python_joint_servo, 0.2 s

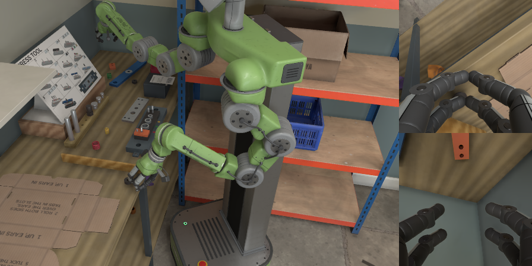R joints 65 58 20 37 12 -97 -33, 332 -902 178, -3 -62 -79, 100 -8 2, 50, tips 19 -33 146, 18 33 147, -18 34 146, -18 -34 147. L joints -20 -52 67 110 140 118 4, 398 80 36, 45 -16 -88, 83 44 34, 0, tips 18 10 146, 18 -3 146, -18 -6 146, -18 7 146. Torso joints 585. Base. Camera 528 1002 985, -29 -73 -62, -94 34 3
right.servo_j([1.129, 1.008, 0.354, 0.646, 0.209, -1.689, -0.575])
right.gripper.move(0.050)
right.move_thumb(0.019, -0.033, 0.146)
right.move_index(0.018, 0.033, 0.147)
right.move_middle(-0.018, 0.034, 0.146)
right.move_ring(-0.018, -0.034, 0.147)
left.servo_j([-0.349, -0.905, 1.162, 1.917, 2.449, 2.059, 0.077])
left.gripper.move(0.000)
left.move_thumb(0.018, 0.010, 0.146)
left.move_index(0.018, -0.003, 0.146)
left.move_middle(-0.018, -0.006, 0.146)
left.move_ring(-0.018, 0.007, 0.146)
torso.move(0.585)
base.move(0.000, 0.000, 0.000)

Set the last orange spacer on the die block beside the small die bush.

right.servo_j([1.138, 1.058, 0.250, 0.593, 0.117, -1.524, -0.630])
right.move_middle(-0.018, 0.033, 0.146)
right.move_ring(-0.018, -0.033, 0.147)
left.servo_j([-0.349, -0.905, 1.162, 1.916, 2.449, 2.060, 0.076])
left.move_thumb(0.018, 0.008, 0.146)
left.move_index(0.018, 0.001, 0.145)
left.move_middle(-0.018, -0.003, 0.145)
left.move_ring(-0.018, 0.004, 0.145)
